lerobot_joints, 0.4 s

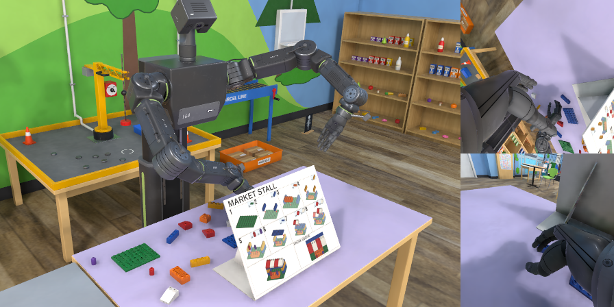R joints 60 17 -116 103 0 -48 126, 371 108 55, -12 48 -87, 97 24 0, 30, tips 13 18 104, 20 61 105, 5 61 105, -9 34 55, -18 33 50. L joints 122 50 -146 80 141 -81 120, 496 311 301, 2 -80 -60, 53 -50 69, 81, tips 13 10 103, 18 -89 104, 3 -90 105, -11 -90 102, -24 -88 86. Torso joints 774. Base. Camera 1355 -1003 865, -67 64 -37, 68 73 3
{"right_j1.pos": 59.9, "right_j2.pos": 16.8, "right_j3.pos": -115.6, "right_j4.pos": 102.5, "right_j5.pos": -0.1, "right_j6.pos": -48.2, "right_j7.pos": 126.0, "right_grip.pos": 38, "right_thumb_x.pos": 12.7, "right_thumb_y.pos": 17.8, "right_thumb_z.pos": 104.3, "right_index_x.pos": 19.9, "right_index_y.pos": 60.6, "right_index_z.pos": 105.2, "right_middle_x.pos": 5.3, "right_middle_y.pos": 61.0, "right_middle_z.pos": 105.3, "right_ring_x.pos": -8.5, "right_ring_y.pos": 34.1, "right_ring_z.pos": 55.1, "right_little_x.pos": -18.0, "right_little_y.pos": 33.2, "right_little_z.pos": 50.4, "left_j1.pos": 122.2, "left_j2.pos": 50.4, "left_j3.pos": -145.9, "left_j4.pos": 79.7, "left_j5.pos": 141.1, "left_j6.pos": -80.5, "left_j7.pos": 120.3, "left_grip.pos": 100, "left_thumb_x.pos": 12.6, "left_thumb_y.pos": 10.3, "left_thumb_z.pos": 103.3, "left_index_x.pos": 17.7, "left_index_y.pos": -89.0, "left_index_z.pos": 104.3, "left_middle_x.pos": 3.4, "left_middle_y.pos": -89.5, "left_middle_z.pos": 105.2, "left_ring_x.pos": -10.5, "left_ring_y.pos": -90.1, "left_ring_z.pos": 102.1, "left_little_x.pos": -23.6, "left_little_y.pos": -87.9, "left_little_z.pos": 85.7, "t1.pos": 774.3, "forward.pos": 0.0, "left.pos": 0.0, "turn_left.pos": 0.0}

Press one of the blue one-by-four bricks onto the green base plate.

{"right_j1.pos": 67.9, "right_j2.pos": 16.7, "right_j3.pos": -119.7, "right_j4.pos": 93.6, "right_j5.pos": 6.2, "right_j6.pos": -28.2, "right_j7.pos": 120.7, "right_grip.pos": 38, "right_thumb_x.pos": 12.8, "right_thumb_y.pos": 17.7, "right_thumb_z.pos": 104.2, "right_index_x.pos": 19.8, "right_index_y.pos": 60.2, "right_index_z.pos": 105.6, "right_middle_x.pos": 5.2, "right_middle_y.pos": 61.2, "right_middle_z.pos": 105.4, "right_ring_x.pos": -8.6, "right_ring_y.pos": 34.2, "right_ring_z.pos": 55.0, "right_little_x.pos": -17.8, "right_little_y.pos": 33.2, "right_little_z.pos": 50.5, "left_j1.pos": 122.4, "left_j2.pos": 50.4, "left_j3.pos": -145.9, "left_j4.pos": 79.7, "left_j5.pos": 141.1, "left_j6.pos": -80.6, "left_j7.pos": 120.3, "left_grip.pos": 100, "left_thumb_x.pos": 12.6, "left_thumb_y.pos": 10.3, "left_thumb_z.pos": 103.3, "left_index_x.pos": 17.8, "left_index_y.pos": -89.0, "left_index_z.pos": 104.3, "left_middle_x.pos": 3.4, "left_middle_y.pos": -89.5, "left_middle_z.pos": 105.3, "left_ring_x.pos": -10.6, "left_ring_y.pos": -90.1, "left_ring_z.pos": 102.1, "left_little_x.pos": -23.6, "left_little_y.pos": -87.9, "left_little_z.pos": 85.7, "t1.pos": 773.6, "forward.pos": 0.0, "left.pos": 0.0, "turn_left.pos": 0.0}
